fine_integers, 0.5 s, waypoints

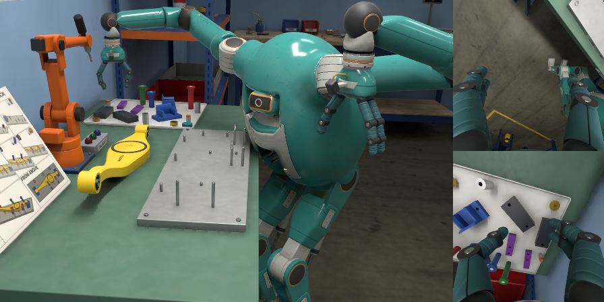R 367 -623 950, -1 1 -100, 92 -40 -2, 66, tips 0 -43 146, 12 41 147, -12 41 147. L 300 466 1035, -1 -1 -100, 0 -100 1, 126, tips 0 75 145, 12 -74 147, -12 -74 147. Base. Camera 1042 1059 1330, -55 -76 -34, -82 58 3
36702,-62321,94962,-26166,-17102,101,6614,0,-4258,14565,1151,4066,14673,-1152,4066,14673,29973,46621,103462,31350,-7,-91,12610,0,7514,14545,1152,-7407,14654,-1152,-7406,14654,0,0,0

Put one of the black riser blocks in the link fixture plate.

39346,-71165,92808,-28510,-13026,193,6676,0,-4248,14576,1152,4101,14676,-1151,4102,14675,30009,46589,103460,31355,-9,-102,12610,0,7514,14544,1151,-7408,14653,-1152,-7408,14653,-16,7,-1
